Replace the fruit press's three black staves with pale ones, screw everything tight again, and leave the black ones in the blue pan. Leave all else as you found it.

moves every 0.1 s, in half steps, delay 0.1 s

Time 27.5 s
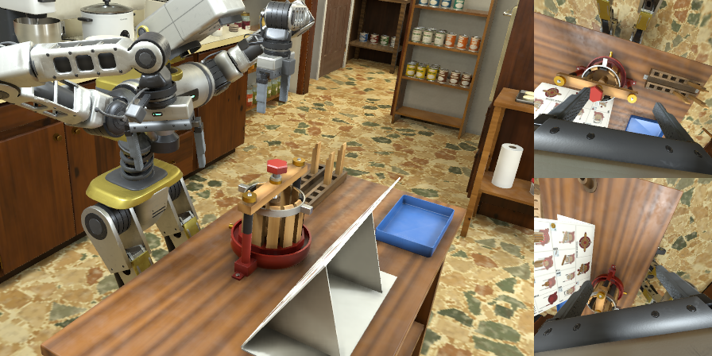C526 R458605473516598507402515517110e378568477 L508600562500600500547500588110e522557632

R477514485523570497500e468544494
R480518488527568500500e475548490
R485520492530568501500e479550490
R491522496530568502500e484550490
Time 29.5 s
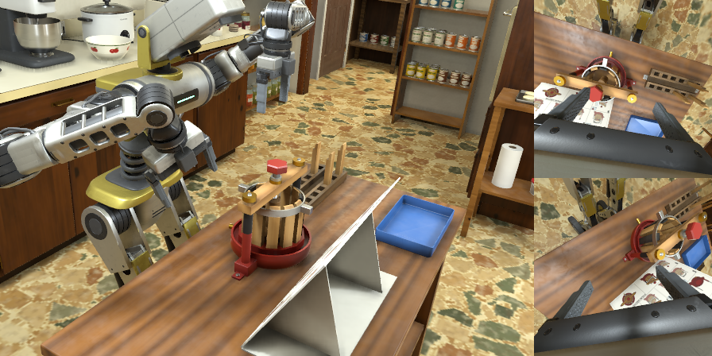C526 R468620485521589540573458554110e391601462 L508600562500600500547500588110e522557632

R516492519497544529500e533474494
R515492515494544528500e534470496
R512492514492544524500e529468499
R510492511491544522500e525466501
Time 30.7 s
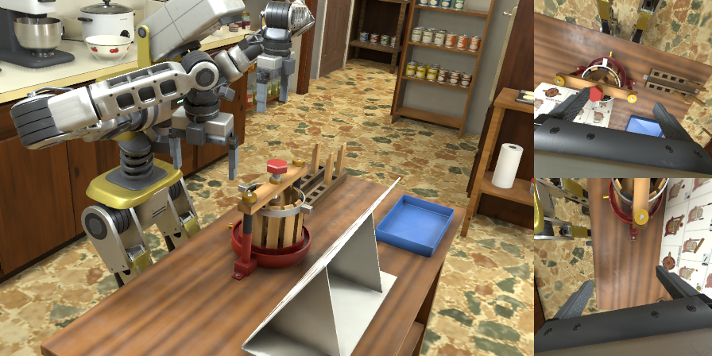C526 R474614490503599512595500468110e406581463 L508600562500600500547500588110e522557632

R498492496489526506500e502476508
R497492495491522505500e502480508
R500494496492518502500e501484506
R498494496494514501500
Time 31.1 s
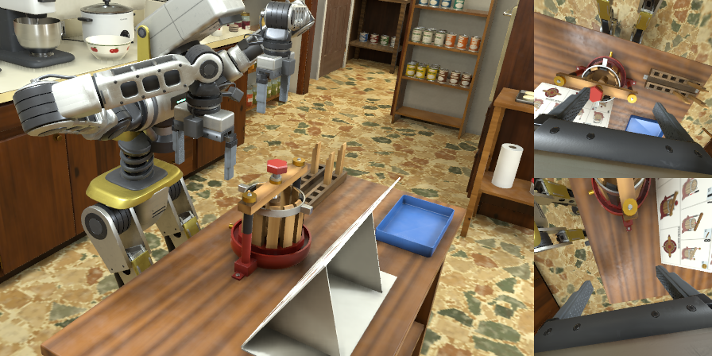C526 R473612489501600503586501449110e407575465 L508600562500600500547500588110e522557632

R498496496496510502500
R499498498498508501500
hold
hold
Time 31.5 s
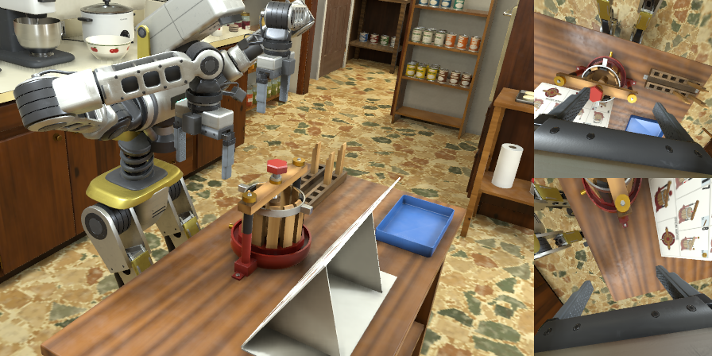C526 R473612488500600500582500442110e407574465 L508600562500600500547500588110e522557632

R513504511500498500491 L510512502500506500491
R529510526500496500464 L524530503500516500465
R556520548500494500500e557470515 L546556506500540500500
R575532567500490500484 L565574507500564500483
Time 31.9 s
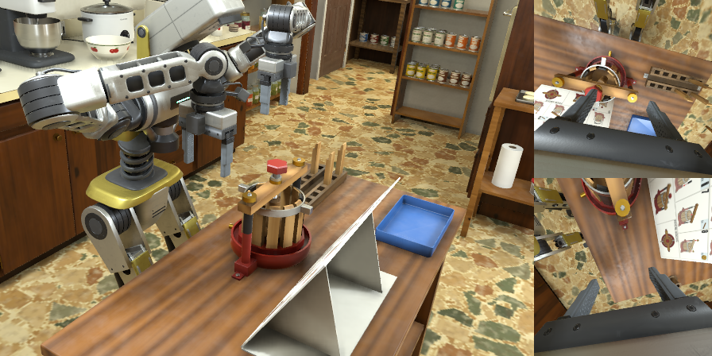C526 R476613491500600500582500443073e410573466 L510603562500600500551500586075e524559632

R582552577498488501500 L575590511500580500500e540570517
R581566573500488500500 L575598511500584500500e534568518
R560576555502490499500 L551598507500570500500e526560516
R536580535502492499500 L527588504499548498500
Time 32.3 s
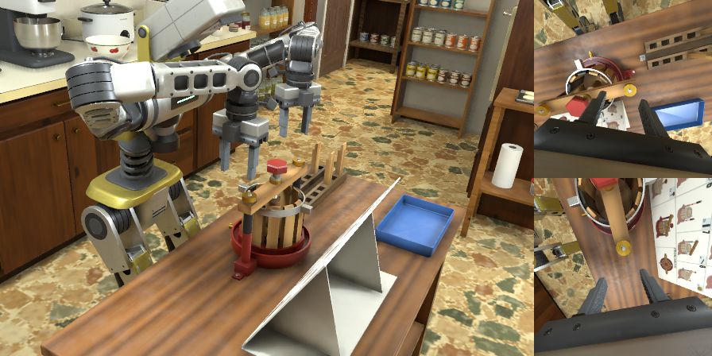C526 R492623506499600499587500450057e430567471 L525621564500600500588500547058e532573636

R515566517 L509566500499524498500
R505544504 L502544499
R500522500 L500522500
L500506500500500500500
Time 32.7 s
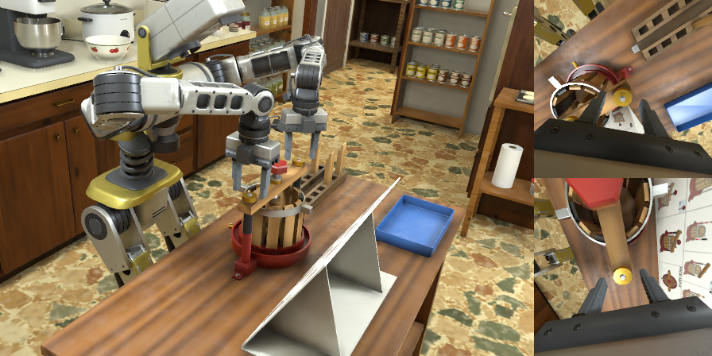C526 R497636511499600500588500453057e438571472 L529637565500600500596500527058e535581637

hold
hold
hold
R500510500500518500494 L498510501500518500494
R501520502500526500460 L498518501500524500460
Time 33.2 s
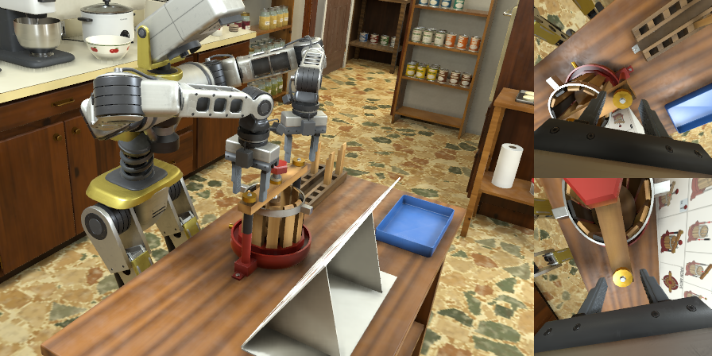C526 R497637510500600500588500453057e438572471 L529637565500600500596500527058e535582637

R501516502500478500460 L501514502500476500460
R500508500500418500467 L503506501500416500490e496486500
R500506500500386500500 L502506499500384500490
R500506500500378500500e503518494 L500506500500378500490
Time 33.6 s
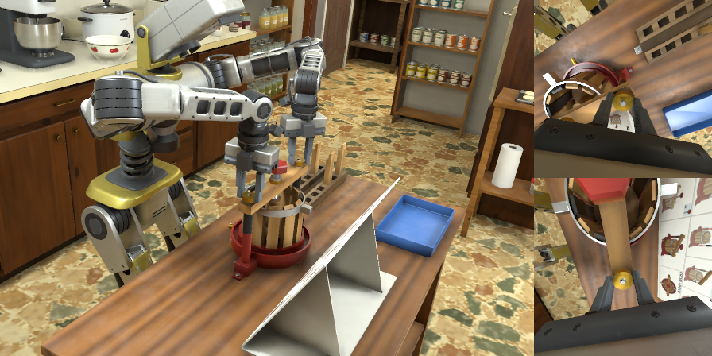C526 R497639511500600500595500468033e438573471 L528639565500600500590500543033e535582637

R500506500500376500500 L500506500500378500500
R500506500500378500500 L500506500500378500500e494482497
R500506500500378500500 L500506500500378500500
R500506500500378500500 L500506500500378500500
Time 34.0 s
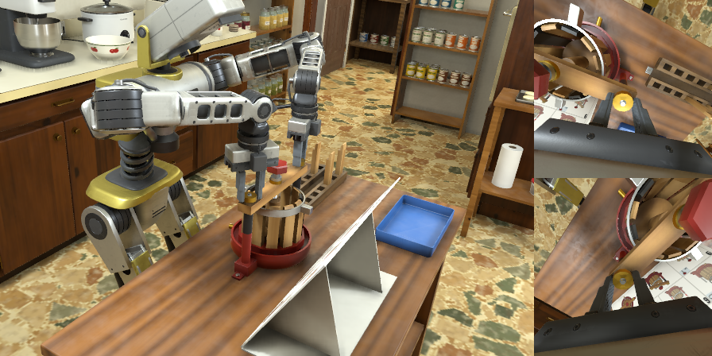C526 R497639511500600500578500562033e439578469 L529639565501600500513500599033e534577636

R500506500500378500500e503516496 L500506500500378500500e492480497
R500506500500378500500 L500506500500376500500
R500506500500376500500 L502506499500376500500
R500506500500376500500 L502506499498378501500e490478498
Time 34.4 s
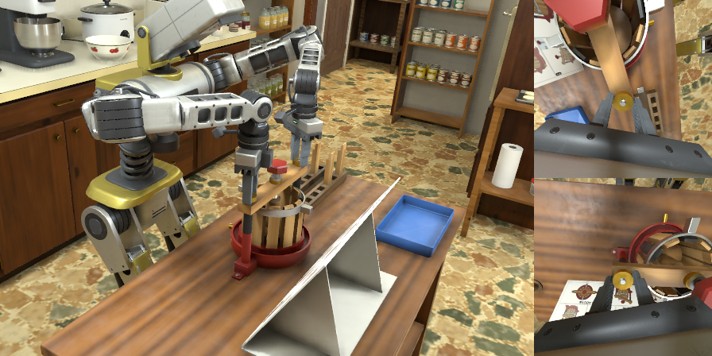C526 R497639511500600500513500599033e439581468 L529639565501600500440500580033e532574636

R500506500500378500500 L502506499498378501500
R500506500500378500500e504512498 L502506499500378500500
R500506500500378500500 L502506499500378500500
R500506500500378500500 L502506499500378500500e485472492
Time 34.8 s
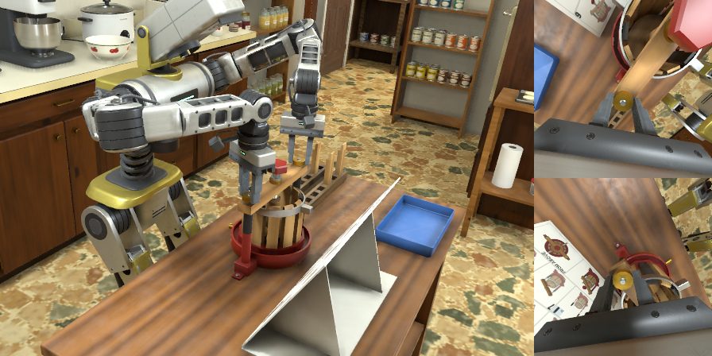C526 R497639511500600501431500572033e440584467 L528639565500600500400500504033e530569635

R500506500500378500500 L502506499500376500500
R500506500500376500500e504512498 L502506499500376500500
R500506500500376500500 L502506499500378500500
R500506500500378500500 L502506499500378500500e480470488
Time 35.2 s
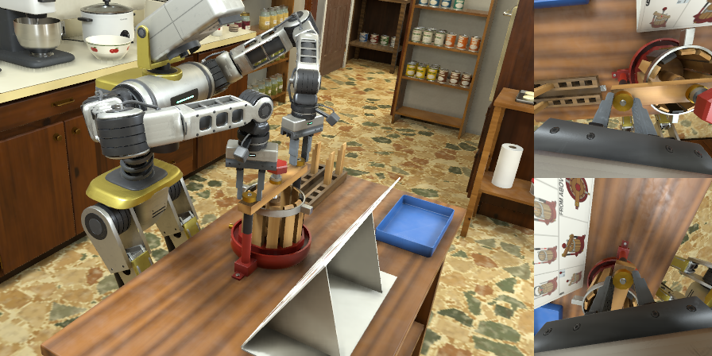C526 R497639511500600501400500492033e440586467 L528639565500600500434500425033e527563634

R500506500500378500500 L502506499500378500500e486482491
R500506500500378500500 L502506499500378500500
R500506500500378500500e501510497 L502506499500376500500e499498498
R500506500500378500500 L502506499500376500500e505506502
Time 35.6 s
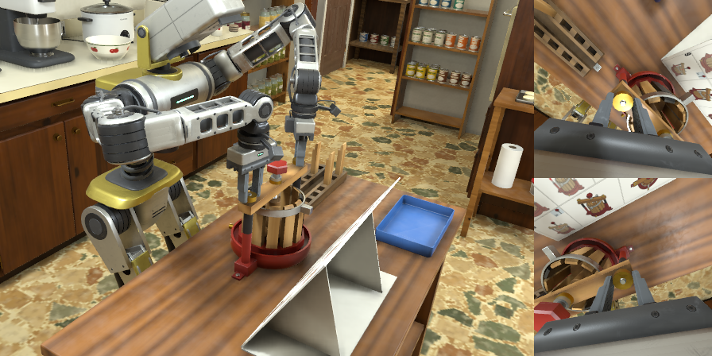C526 R497639511500600500443500418033e441589466 L528639565500600500516500401033e523559632

R500506500500378500500 L503506501500378500500e500500500
R500506500500384500500 L502506499500386500500
R500508500500426500500 L503506501500426500500
R500508500500472500500
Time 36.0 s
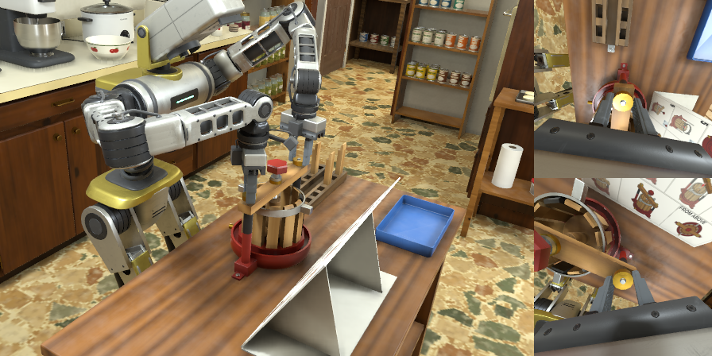C526 R497639511500600500526500403033e441591466 L528639565500600500586500448033e523558632

L503506501500494500500
hold
R502500499500500500500 L502500499500500500500
hold
hold
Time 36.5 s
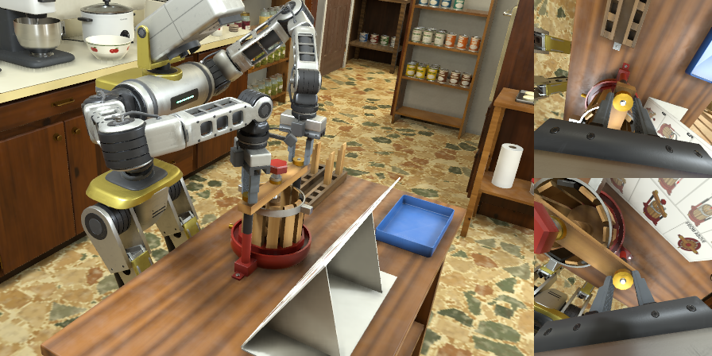C526 R497639511500600500537500407033e441591466 L528639565500600500591500459033e522557631

hold
R500500500 L500500500
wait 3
R500500500500508500523 L500500500500508500523
R500504500500548500500 L500504500500548500500
R500506500500592500500 L502506499500592500500
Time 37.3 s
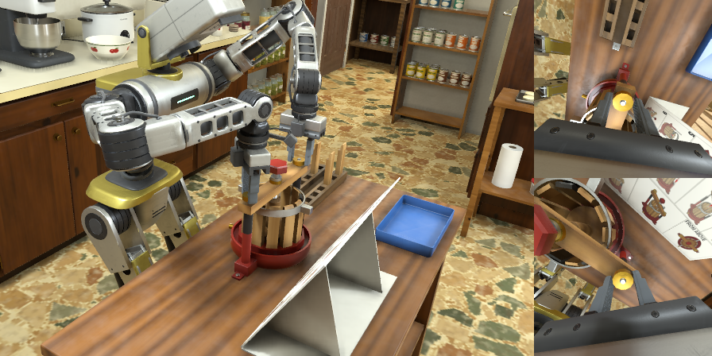C526 R497639511500600500531500405050e441591466 L528639565500600500588500453053e522557631

R500506500500616500500 L501506502500616500500
R500502500500620500500e499486503 L500502500500620500500
R501500502500622500500 L500500500500622500500
R500500500500622500500 L500500500500622500500
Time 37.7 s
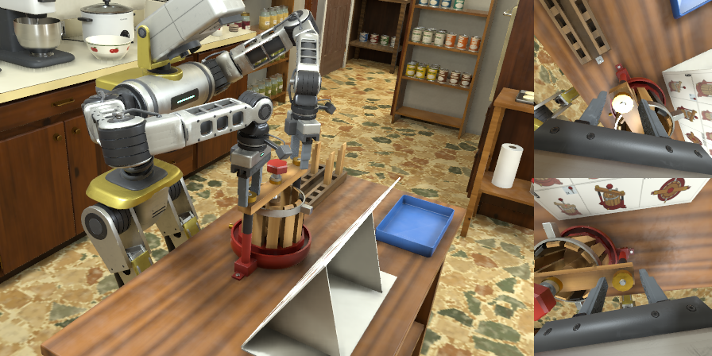C526 R497640511500600500450500413056e441590466 L529639565500600500524500403056e527563634

R500500500502622499500 L500500500500620500500e513524507
R500500500502622499500e496488502 L500500500500620500500
R500500500500620500500 L500500500500622500500
R500500500500620500500 L500500500500622500500
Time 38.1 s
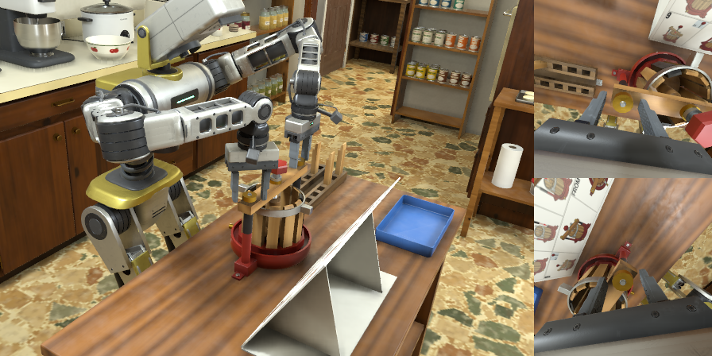C526 R497640511500600500400500496056e440587467 L529639565500600500431500428056e531570636

R500500500500622500500e496484502 L500502500500622500500e509520504
R500500500500622500500 L500502500500620500500
R500500500500622500500 L500500500500620500500
R500502500500622500500e497486504 L500500500500622500500
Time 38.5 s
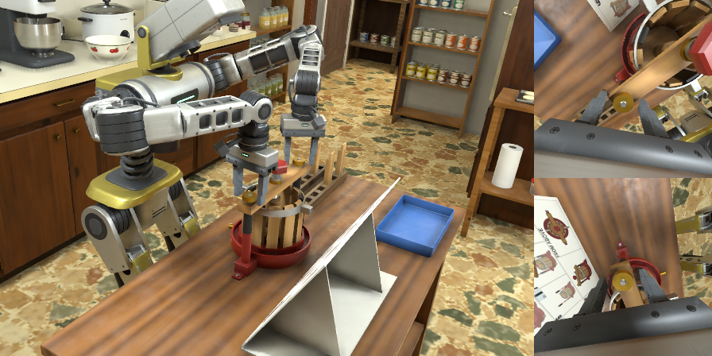C526 R497640511500600500427500568056e440585467 L529640565500600500400500497056e532574636

R500500500500622500500 L500500500500622500500
R500500500500620500500 L500500500500622500500e505516502
R500500500500620500500 L500500500500622500500
R500500500499622498500e498482505 L500500500500620500500
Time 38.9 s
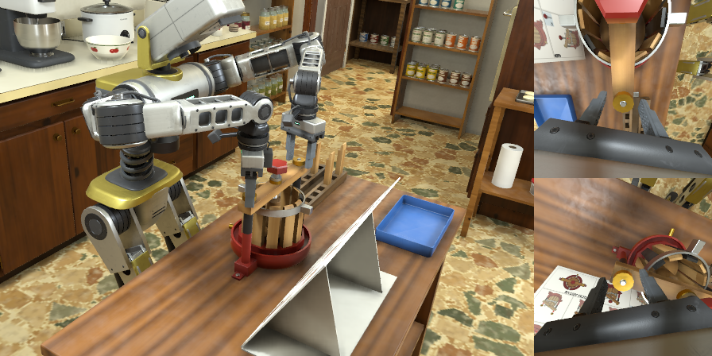C526 R497640511500600500518500598056e439582468 L529639565500600500445500583056e534579637

R500500500499622498500 L500500500500620500500
R500500500500622500500 L500500500500622500500e504514495
R500500500500622500500 L500502500502622499500
R500500500500620500500e497478508 L500500500500622500500
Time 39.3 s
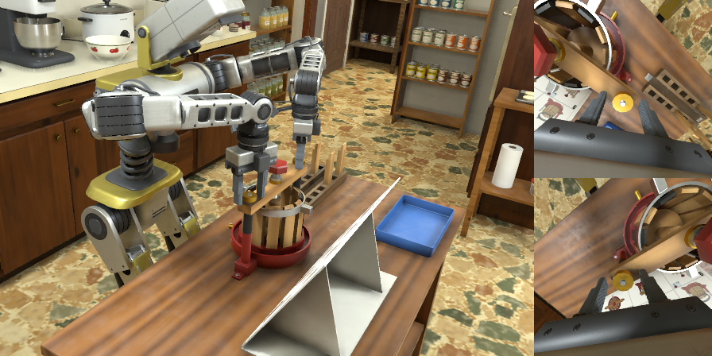C526 R497640511500600499588500547056e439578469 L529639565500600500530500595056e535583637

R500500500500620500500 L500500500500622500500
R500500500500606500460 L500500500500604500460e503510496
R500500500500522500460 L500500500500522500460
R500500500500432500460 L500500500500432500460
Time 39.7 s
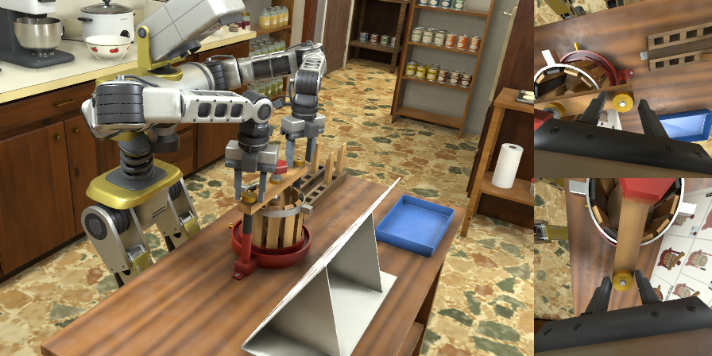C526 R497640511500600499599500489032e439575470 L529639565500600500579500561056e536585637

R500500500500388500490 L500500500500388500500e496484500
R500500500500378500490 L499500498500380500500
R500500500500378500490 L500500500500378500500
R500500500500378500500e500512496 L500500500500378500467e496482500
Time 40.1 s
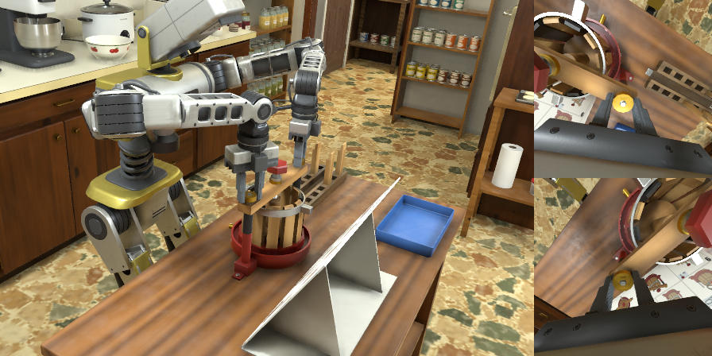C526 R497640511500600500573500568032e439579469 L529639565500600500505500600033e535582637

R500500500500378500500 L500500500500378500500
R500500500500378500500 L500500500500378500500
R500500500500378500500 L500500500500378500500e493480499
R500500500500378500500 L500500500500378500500
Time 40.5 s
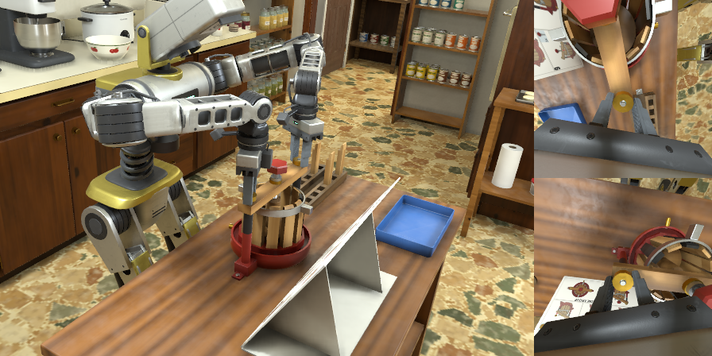C526 R497640511501600500504500600032e439581468 L529639565500600500433500574033e534580637

R500500500500378500500e504510500 L500500500500378500500
R500500500500380500500 L502500499500378500500
R500500500500380500500 L502500499500378500500e489474497
R500500500498378501500 L502500499500380500500
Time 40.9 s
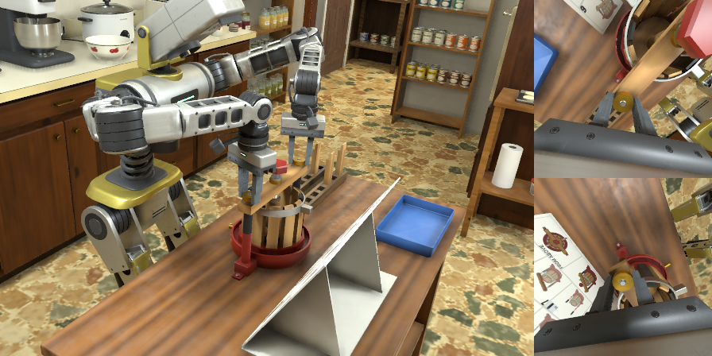C526 R497640511500600501425500566032e439584467 L528639565500600500400500494033e533575636

R500500500498378501500 L502500499500380500500
R500500500500378500500e504510500 L502500499500378500500
R500500500500378500500 L502500499500378500500
R500500500500378500500 L502500499500378500500e486472494
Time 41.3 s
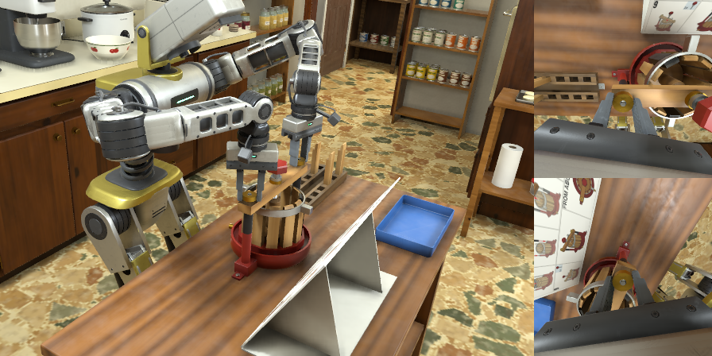C526 R497640511500600500402500482032e440587467 L528639565500600500442500419033e531570636

R500500500500378500500 L502500499500378500500
R500500500500378500500 L502500499500378500500
R500500500500378500500e499506498 L503500501500378500500
R500500500500378500500 L503500501500378500500
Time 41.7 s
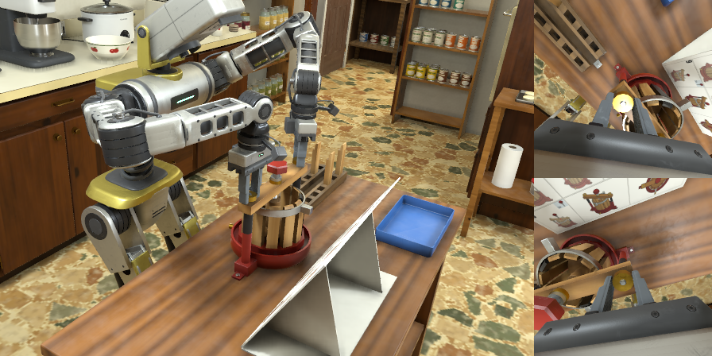C526 R497640511500600500453500412032e441590466 L528639565499600500527500404033e528565634

R500500500500378500500 L503500501502378499500e477466487
R500500500500386500500 L503500501502386499500
R500500500500428500500 L503500501502428499500
L503500501502474499500
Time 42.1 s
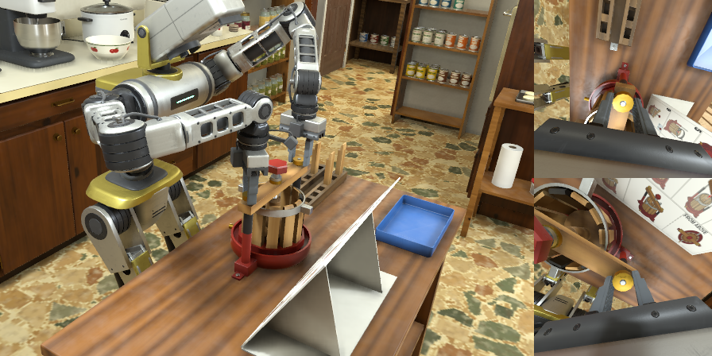C526 R497640511500600500533500406032e441592466 L528639565500600500589500455033e523558632

L503500501500496500500
hold
R500500500500508500524 L503500501500508500523
R500500500500548500500 L503500501500550500500
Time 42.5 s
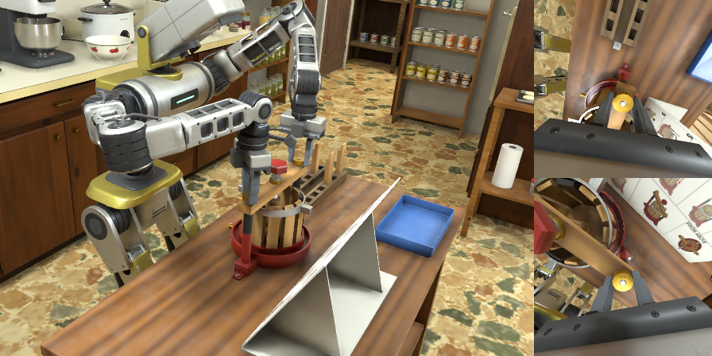C526 R497640511500600500537500407033e441592466 L528639565500600500591500460034e523558632

R500500500500594500500e499488503 L500500500500596500500
R500500500500618500500 L498500501500618500500
R500498500500622500500 L498500501500622500500
R500500500500622500500 L500500500500622500500e516524505
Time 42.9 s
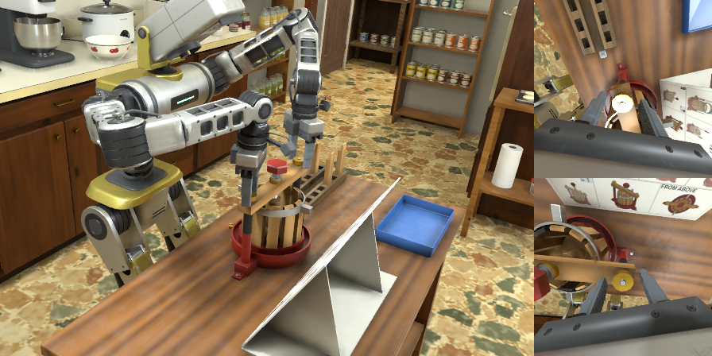C526 R497639511500600500460500408056e441590466 L529639565500600500535500406056e527564634

R500500500500620500500 L500502500500622500500
R500500500500620500500e496484502 L500500500500620500500
R500500500502622499500 L501500502500620500500
R501500502502622499500 L500500500500622500500
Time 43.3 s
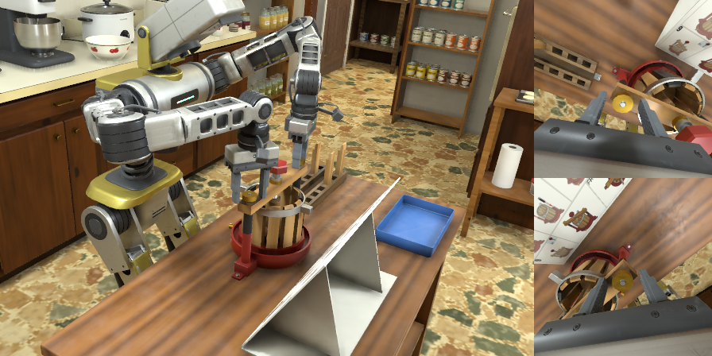C526 R497640511500600500407500463056e441588466 L529639565499600500459500409056e529568635

R500500500500622500500 L500500500499622498500e511520503
R500500500500622500500 L500500500500622500500
R500500500500622500500e497482504 L500500500500620500500
R500500500500620500500 L500502500500620500500
